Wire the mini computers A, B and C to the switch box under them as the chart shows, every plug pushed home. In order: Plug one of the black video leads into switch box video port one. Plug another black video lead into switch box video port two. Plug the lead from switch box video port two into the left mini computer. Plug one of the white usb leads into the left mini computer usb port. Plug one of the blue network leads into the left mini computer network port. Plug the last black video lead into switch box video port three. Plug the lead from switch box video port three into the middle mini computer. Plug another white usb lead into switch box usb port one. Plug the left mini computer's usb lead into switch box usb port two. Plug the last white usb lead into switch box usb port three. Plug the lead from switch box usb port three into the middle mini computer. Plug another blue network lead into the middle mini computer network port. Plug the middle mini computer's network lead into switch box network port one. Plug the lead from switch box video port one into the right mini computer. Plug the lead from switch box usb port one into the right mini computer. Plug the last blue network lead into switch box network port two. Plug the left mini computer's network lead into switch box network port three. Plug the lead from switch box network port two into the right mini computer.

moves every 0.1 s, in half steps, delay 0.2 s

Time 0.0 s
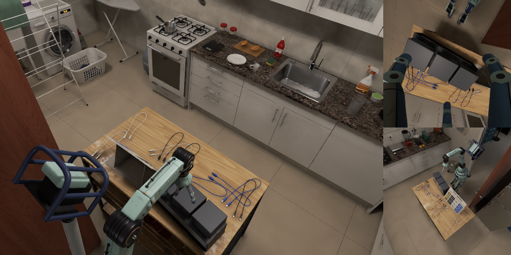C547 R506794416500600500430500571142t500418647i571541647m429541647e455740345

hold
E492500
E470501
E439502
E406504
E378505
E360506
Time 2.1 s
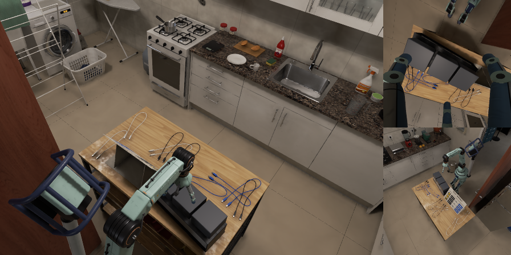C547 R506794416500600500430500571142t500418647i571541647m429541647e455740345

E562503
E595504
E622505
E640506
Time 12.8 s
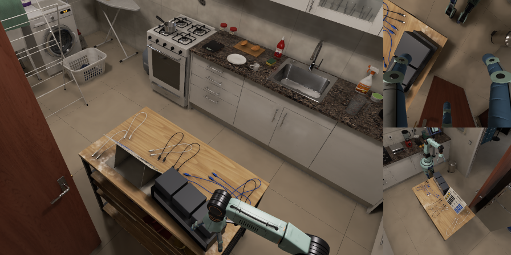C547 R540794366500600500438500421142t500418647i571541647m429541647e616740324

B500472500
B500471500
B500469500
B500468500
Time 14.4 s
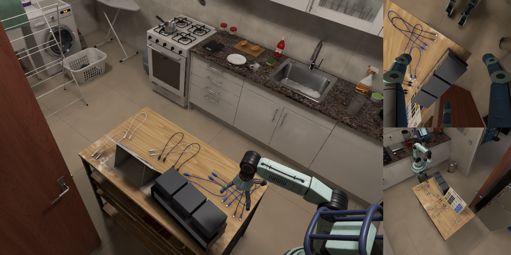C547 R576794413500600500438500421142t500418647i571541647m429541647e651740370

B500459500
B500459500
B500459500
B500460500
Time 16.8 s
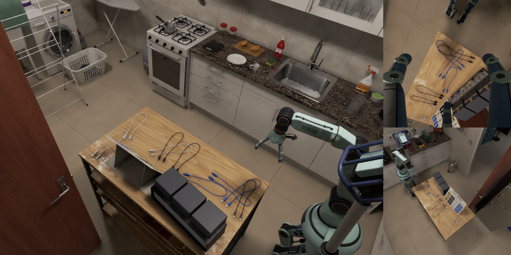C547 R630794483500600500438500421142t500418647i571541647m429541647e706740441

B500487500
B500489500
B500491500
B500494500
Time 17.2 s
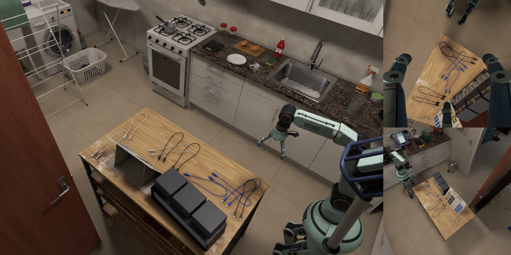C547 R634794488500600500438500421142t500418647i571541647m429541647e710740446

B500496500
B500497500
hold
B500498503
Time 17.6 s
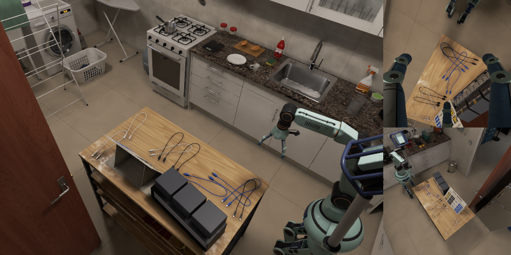C547 R636794490500600500438500421142t500418647i571541647m429541647e712740449

B500496507
B500493511
B500491514
B501488518
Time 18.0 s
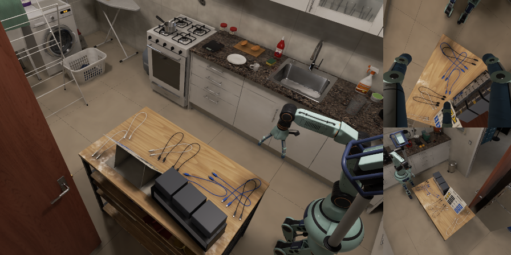C547 R636794489500600500440500420142t500418647i571541647m429541647e713740449

B501486522
B500483525
B500481528
B501479532
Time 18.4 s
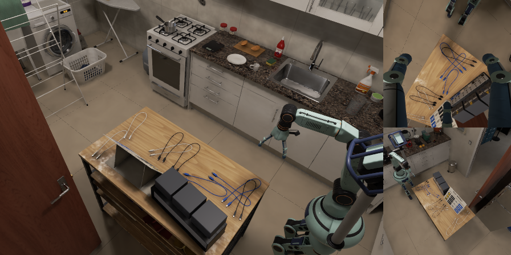C547 R636794489500600500444500417142t500418647i571541647m429541647e715740452

B501478535
B501476538
B501474541
B501472544
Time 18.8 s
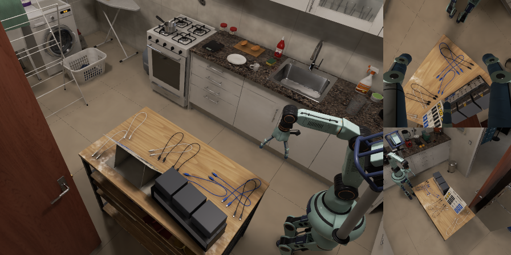C547 R637794487500600500453500412142t500418647i571541647m429541647e719740458

B501470546
B501468550
B502466552
B502465554
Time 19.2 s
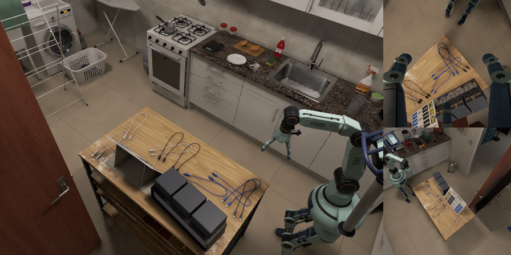C547 R638794484500600500465500406142t500418647i571541647m429541647e723740467

B502464555
B502463557
B502463558
B502462560
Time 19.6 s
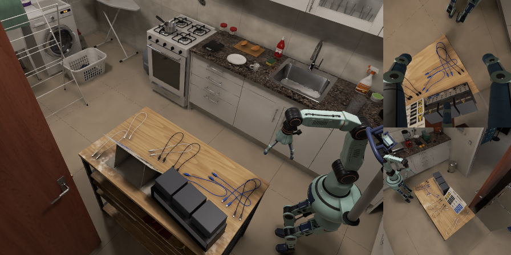C547 R640794482500600500481500402142t500418647i571541647m429541647e727740478

B502461561
B502460562
B502460562
B502460562
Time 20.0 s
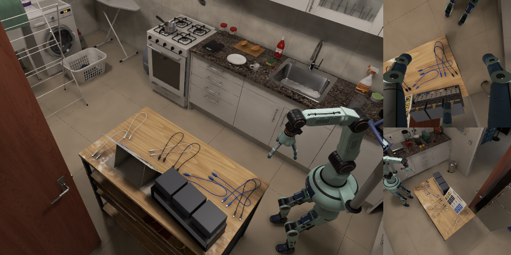C547 R643794479500600500499500400142t500418647i571541647m429541647e729740491

B503460562
B503460563
B502460563
B502461561
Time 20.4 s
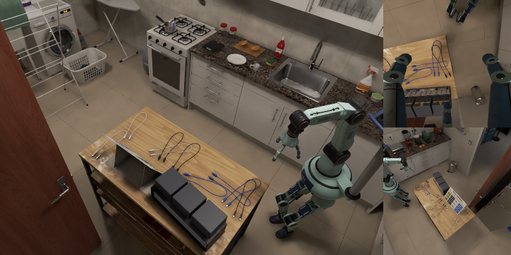C547 R647794477500600500518500402142t500418647i571541647m429541647e728740505

B502461560
B502461560
B502462559
B502464556
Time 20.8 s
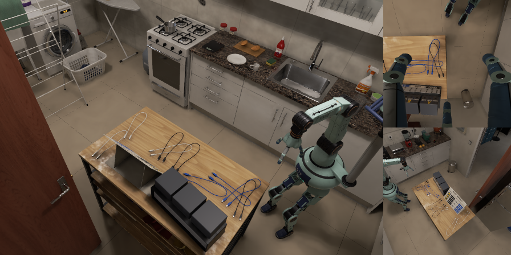C547 R650794475500600500536500407142t500418647i571541647m429541647e725740519

B502465555
B502465554
B501467551
B501468549
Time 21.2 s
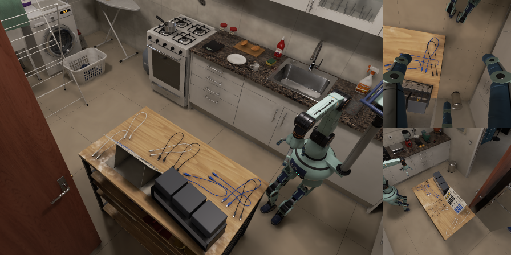C547 R654794475500600500552500414142t500418647i571541647m429541647e720740530

B501470546
B501472544
B501474541
B501476538
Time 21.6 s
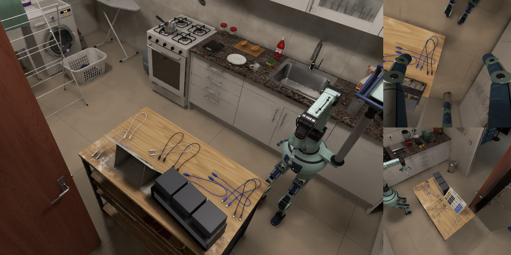C547 R657794475500600500563500423142t500418647i571541647m429541647e714740540

B501477535
B501480531
B501482528
B500484525
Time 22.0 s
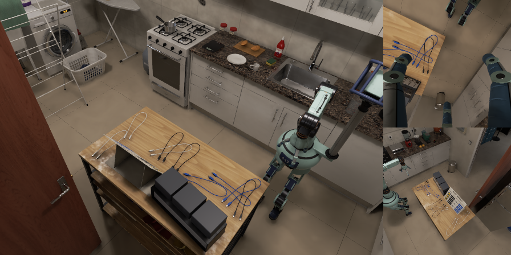C547 R659794475500600500572500430142t500418647i571541647m429541647e709740546

B500486522
B500488518
B500491514
B500494510
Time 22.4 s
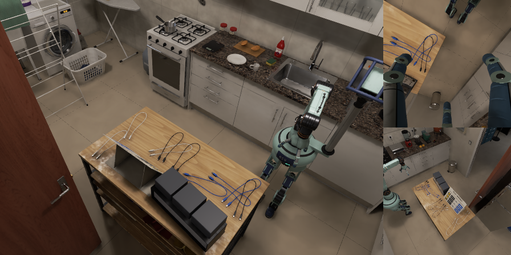C547 R660794476500600500577500436142t500418647i571541647m429541647e705740550

B500496507
hold
B500498500
B501495500
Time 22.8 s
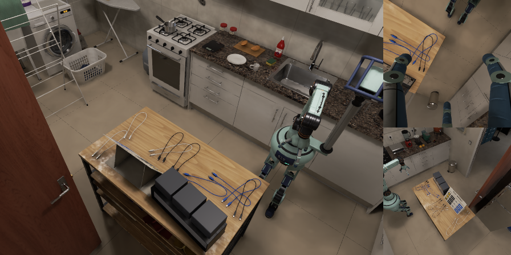C547 R661794476500600500578500438142t500418647i571541647m429541647e703740552

B502490500
B503486500
B503482500
B503479500
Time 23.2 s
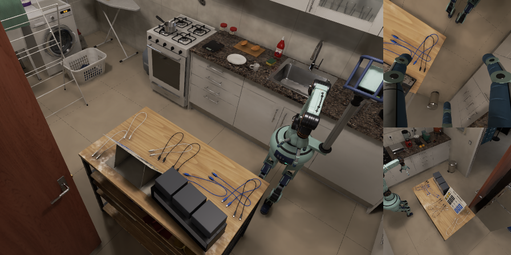C547 R659794477500600500578500438142t500418647i571541647m429541647e701740553

B504475500
B505473500
B506470501
B506468501
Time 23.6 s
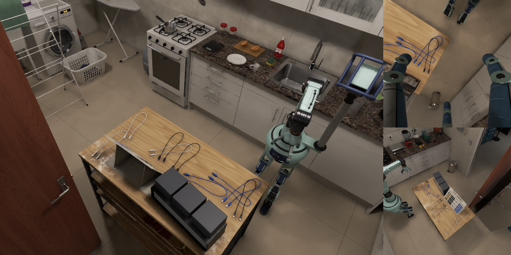C547 R650794482500600500578500438142t500418647i571541647m429541647e693740557

B506465500
B506463500
B506462500
B506462500
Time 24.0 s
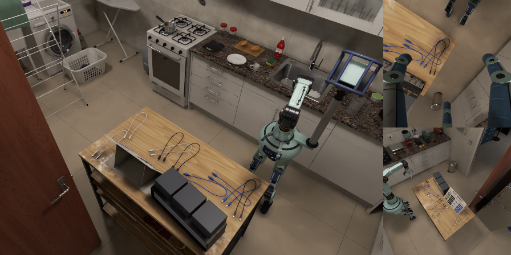C547 R637794488500600500578500438142t500418647i571541647m429541647e681740564

B506463500
B507463501
B507462501
B506464500
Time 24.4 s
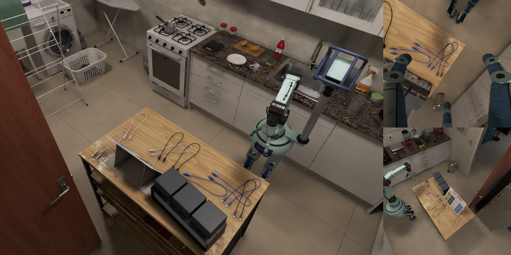C547 R622794497500600500578500438142t500418647i571541647m429541647e666740572

B506465500
B506468500
B505470500
B504473500
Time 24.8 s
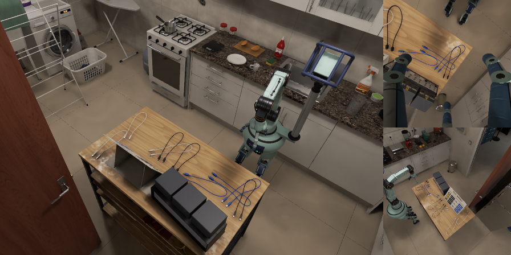C547 R608794504500600500579500438142t500418647i571541647m429541647e652740580

B504476500
B504479500
B503483500
B502487500
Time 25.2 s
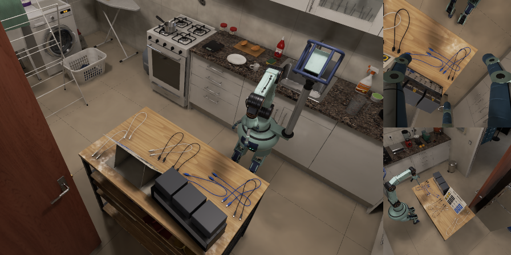C547 R598794510500600500579500438142t500418647i571541647m429541647e641740585

B502491500
B501494500
hold
hold
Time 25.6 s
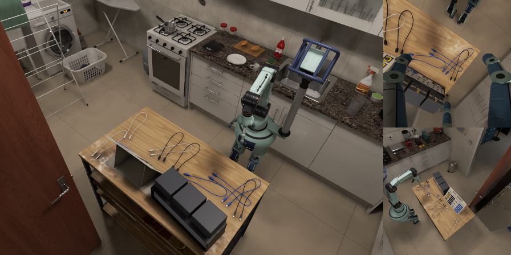C547 R594794512500600499579500438142t500418647i571541647m429541647e635740588

hold
hold
hold
hold
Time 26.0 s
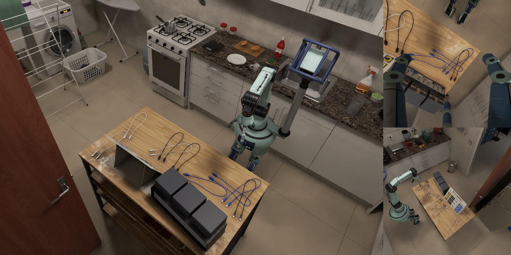C547 R593794512500600500579500438142t500418647i571541647m429541647e635740589

B500498500
B499493500
B498486499
B498480499
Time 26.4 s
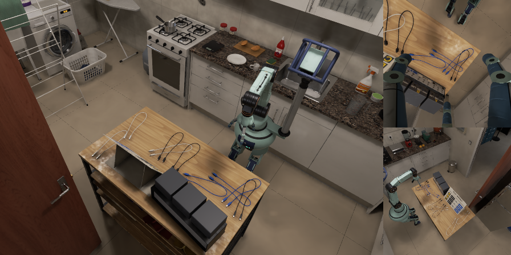C547 R593794512500600500579500438142t500418647i571541647m429541647e635740589

B498476498
B497472498
B497468498
B497465498
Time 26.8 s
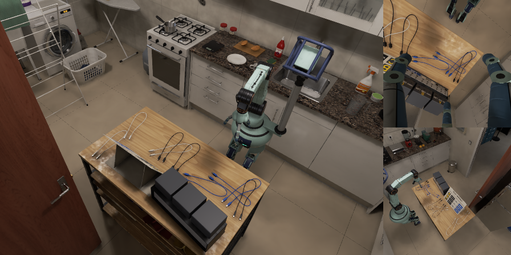C547 R586794519500600500578500438142t500418647i571541647m429541647e629740594

B496464498
B496465498
B496466498
B497469498
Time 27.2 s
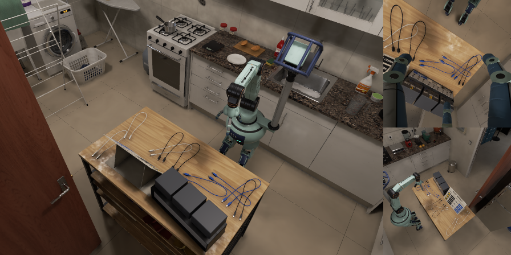C547 R574794530500600500578500437142t500418647i571541647m429541647e618740605

B497471498
B498475499
B498480499
B499486499
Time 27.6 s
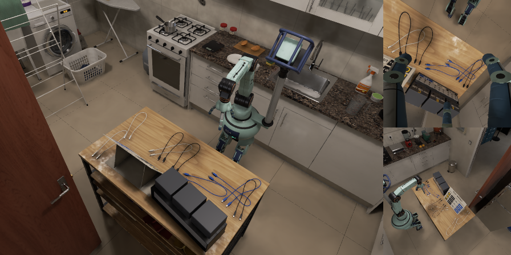C547 R565794539500600500578500437142t500418647i571541647m429541647e608740615

B499491499
hold
hold
hold
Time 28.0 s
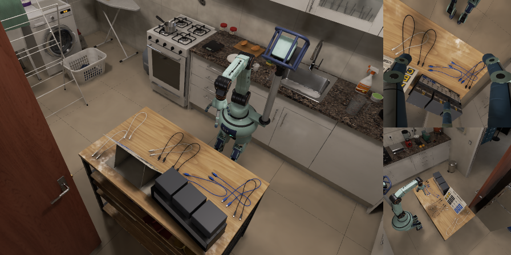C547 R560794544500600500577500437142t500418647i571541647m429541647e603740619

hold
hold
R500514482503494503500t500502500i498499500m502499500
R502530462506488508500t500512500i490494500m510494500
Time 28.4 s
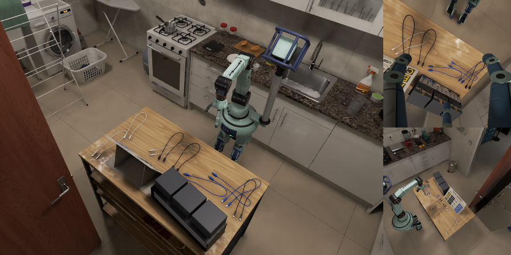C547 R560794544500600500577500437142t500418647i571541647m429541647e603740619

R504542445509480514500i490494500m510494500
R505548437508474519500t500510499i491495499m509495499
R505550437506472521500t500506499i491495499m509495499
R505550437508472522500t500505500i490495500m510495500
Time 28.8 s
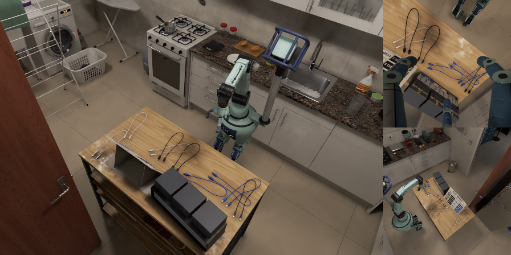C547 R561801535492600504584509446125t500430647i561535647m439535647e602742613

R506550438508472522500t500505500i489494500m511494500
R506548438506472523500t500507500i489494500m511494500
R505548439506472523500t500508500i490494500m510494500
R505548439506472523500t500509500i490494500m510494500
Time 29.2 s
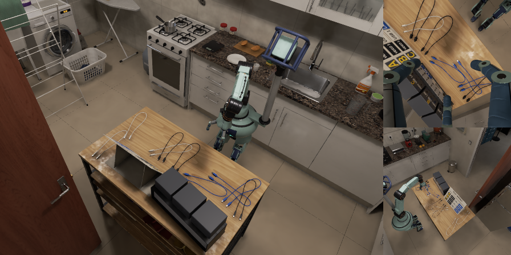C547 R561812522475597507590526466101t500437646i549528647m451528647e601746602

R505548439505472522500t500509500i490494500m510494500
R506548441505472522500t500509500i490494500m510494500
R505548442505472522500t500508500i490494500m510494500
R506548441505470522500t500512500i496497500m504497500
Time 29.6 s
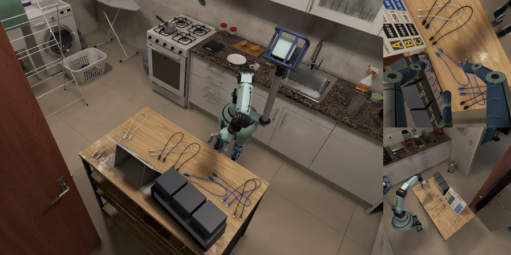C547 R562822508458591505590542487075t500448646i537521647m463521647e603751592

R505550439505470522500t500512500i496497500m504497500
R503550441506470521500t500512500i497498500m504498500
R503550441506470521500t500502500i495497499m505498499
R505550439504470520500t500509497i484491495m515491495
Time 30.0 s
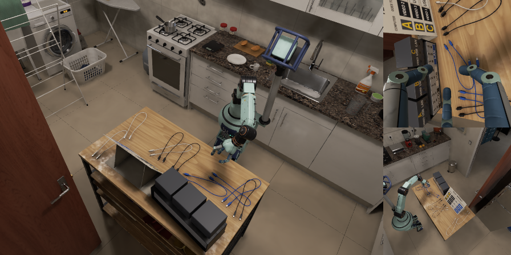C547 R563833495444583498582556509054t500462647i529517647m471517647e605757582

R505552437504470520500t500504499i496498499m504498499
R504552438504470520500t500511497i490495496m510494496
R502550439502472519500t500499502i508505503m493504503
R503546443503474516500
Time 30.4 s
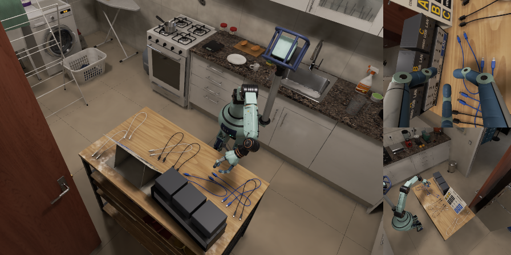C547 R564844481434574488569566529035t500470645i520511644m480511644e608766572

R502538455502482512500t500496502m492505503
R501528466499490508500
R500514482498494504500
hold
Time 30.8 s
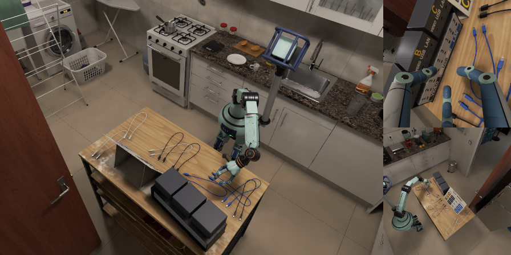C547 R564853470429567478556572540045t500469647i526515647m474515647e609775564

hold
R498500501
hold
R502492499497502493500
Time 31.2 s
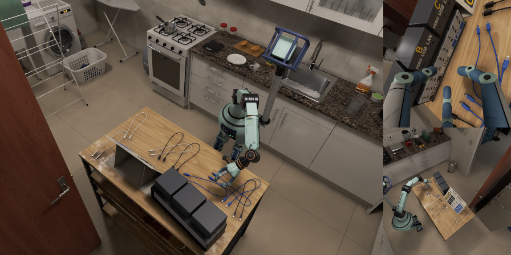C547 R565854469429566476555573541046t500469647i527516647m474515647e609777563

R504484499491506486500
R506486501488508479500
R507496499487510472500
R506500498486512467500
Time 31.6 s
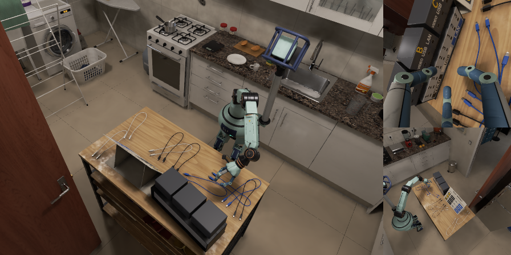C547 R565852468433570475561571536046t500469647i527516647m474515647e609775564

R505498496486512467500
R504500499485512469500
R506502498485512469500
R504502499485514469500
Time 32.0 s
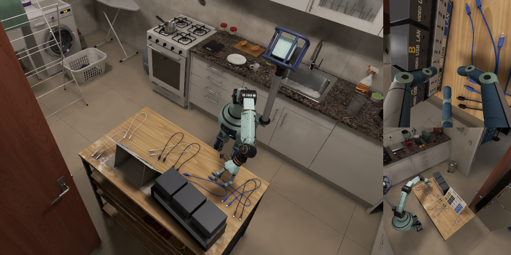C547 R567852468448581473578558523046t500469647i527516647m474515647e606772566

R504502499486514470500
R504504499488514469500
R506504498486514467500
R504504499485516469500
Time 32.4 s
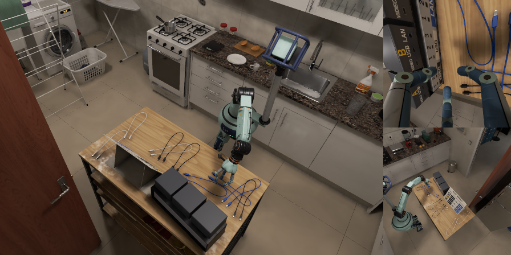C547 R568852467462587469590543510046t500469647i527516647m474515647e602770569

R506504501486516470500
R506504501486516470500
R506504498486518470500
R506506498487518472500
